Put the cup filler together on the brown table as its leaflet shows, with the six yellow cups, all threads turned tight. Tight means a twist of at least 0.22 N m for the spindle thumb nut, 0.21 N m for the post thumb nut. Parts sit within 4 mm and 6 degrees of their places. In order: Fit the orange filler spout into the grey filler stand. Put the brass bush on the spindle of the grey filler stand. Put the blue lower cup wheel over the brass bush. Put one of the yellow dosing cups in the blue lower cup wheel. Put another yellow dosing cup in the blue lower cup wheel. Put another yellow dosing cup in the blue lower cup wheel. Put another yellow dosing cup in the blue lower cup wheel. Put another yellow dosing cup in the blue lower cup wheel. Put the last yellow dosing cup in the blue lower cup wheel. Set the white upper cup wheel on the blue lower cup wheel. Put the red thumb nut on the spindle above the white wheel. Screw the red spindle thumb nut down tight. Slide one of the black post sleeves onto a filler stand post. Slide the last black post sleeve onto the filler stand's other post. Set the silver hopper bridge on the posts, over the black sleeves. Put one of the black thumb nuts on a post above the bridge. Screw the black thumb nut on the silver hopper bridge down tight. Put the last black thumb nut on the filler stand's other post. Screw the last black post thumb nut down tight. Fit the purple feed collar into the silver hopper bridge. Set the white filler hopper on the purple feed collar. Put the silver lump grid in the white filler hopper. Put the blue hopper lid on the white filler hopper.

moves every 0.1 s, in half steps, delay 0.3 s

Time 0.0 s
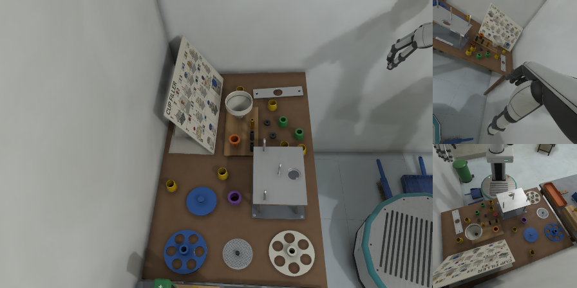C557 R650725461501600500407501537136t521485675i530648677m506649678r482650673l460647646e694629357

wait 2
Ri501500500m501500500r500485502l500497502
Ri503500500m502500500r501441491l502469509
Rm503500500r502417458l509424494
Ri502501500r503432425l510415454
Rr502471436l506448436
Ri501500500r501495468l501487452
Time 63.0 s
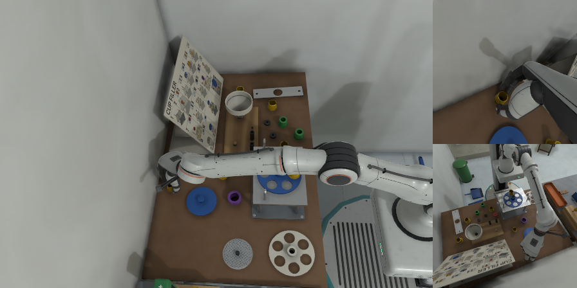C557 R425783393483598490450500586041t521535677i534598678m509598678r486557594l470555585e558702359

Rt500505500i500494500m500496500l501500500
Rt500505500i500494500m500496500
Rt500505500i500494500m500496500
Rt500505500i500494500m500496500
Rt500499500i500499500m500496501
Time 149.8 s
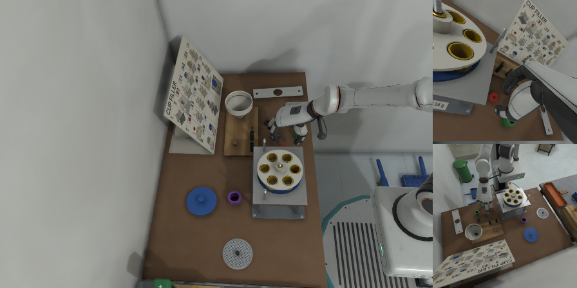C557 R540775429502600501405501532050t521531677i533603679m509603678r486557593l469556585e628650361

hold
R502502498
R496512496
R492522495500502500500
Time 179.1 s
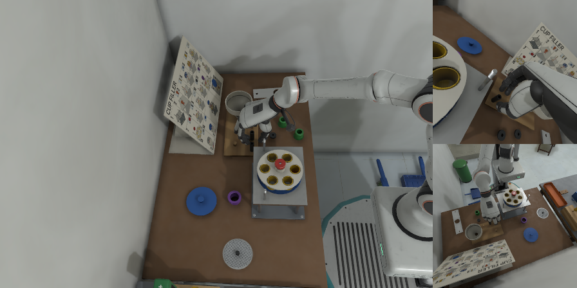C557 R507772429500600500400500508030t522541677i534592678m509592678r486557594l469555585e609658373

Rt500504500i500496500m500497500r500500499l501500499
Rt500507498i499495499m499496499r500500496l500500496
Rt500500501i500500501m500499500r500500501l500500501
Rt500501501i500497501m500497501l500500502
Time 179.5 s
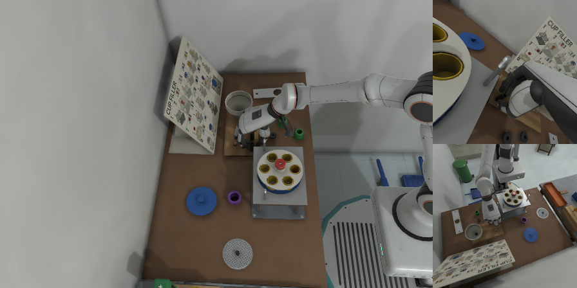C557 R506779428500600500400500507021t522547676i534589677m509588677r486557593l470555584e607659375

hold
Rt500504500i500494500m500496500
Rt500504500i500494500m500495500
Rt500499500i500499500m500495500
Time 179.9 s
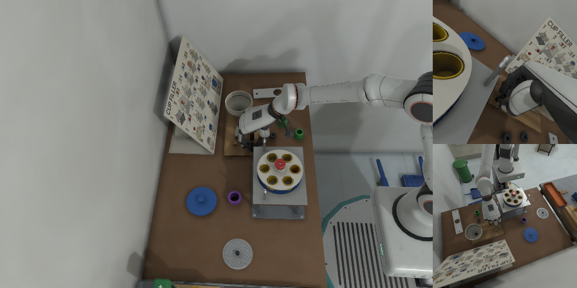C557 R506779428500600500400500507016t522549676i533587678m509586678r486557593l470555584e607659375

Rt500503499i500498499m500499499
Rt500509497i499496498m500498498r500500497l500500498
Rt501511497i499495498r500500496l501500496
Rt501509497r500500496l501501496
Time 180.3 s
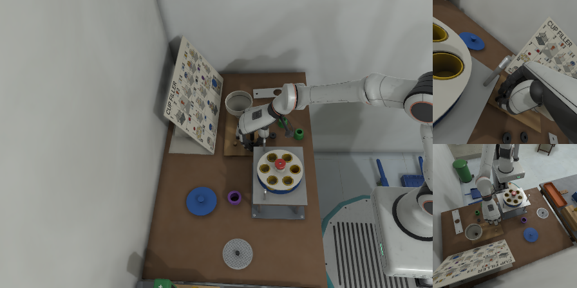C557 R506779428500600500400500507010t522550677i534582679m509582678r486557594l470556585e607659375

Rt502508498m500496498r500500496l501501496
Ri499495498r500500496l501501496
Rr500501496
Rt502508498r500501496l500501497
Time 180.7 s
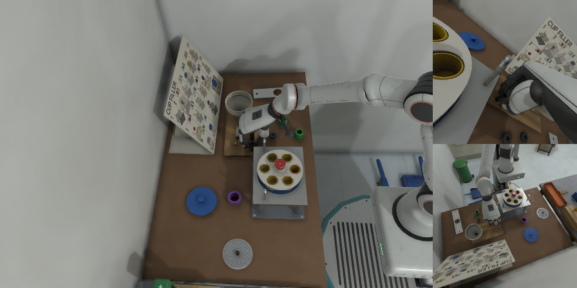C557 R506779428500600500400500507008t521552676i534581678m509582678r486557590l470556581e607659375

Rr500501496l500501497
Rt503509498i499495499r499501496l500501497
R502496498t503509497r499501497l500501497
Ri499494498m499496498r499501497
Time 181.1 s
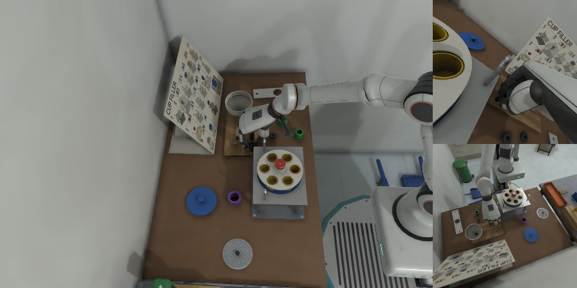C557 R506779428500600500400500507008t521552676i534581678m509581677r486558585l470557577e607659375

Rt502509497r500502498
Ri498493498l500501499
Rr500502499
R502490500
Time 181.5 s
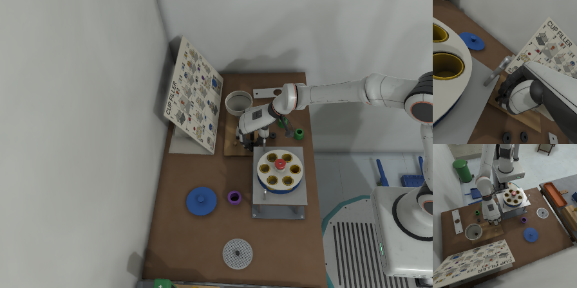C557 R506779428500600500400500507007t521553676i534581678m509581677r486559581l469559573e607659375

R502472500
R502452498
R502438498
R500420496
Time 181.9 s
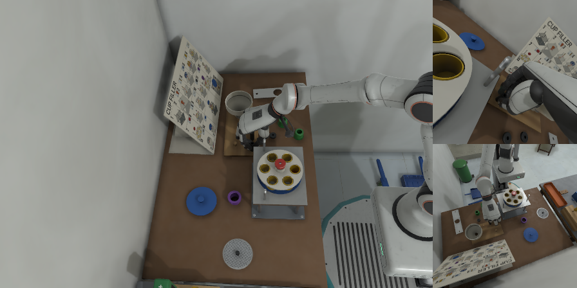C557 R506778428500600500400500507007t521553676i534581678m508581677r486561579l469560572e607659375

R503404492t503510497i499493497m500496499
R508398483
R515396475
R519402466
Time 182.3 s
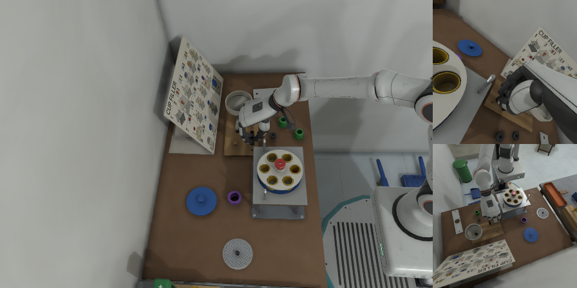C557 R507765428499600501400499507007t521553676i534581678m508581677r486561579l469560572e612656371

R522404458
R525410450
R528418444498500498500
R525442450
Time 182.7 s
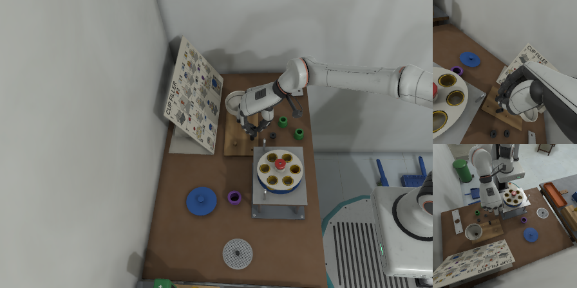C557 R509746424499600501400499507006t521553676i534581678m508581677r486561579l469560572e621652363

R520474462
R513498475
R507502489
hold
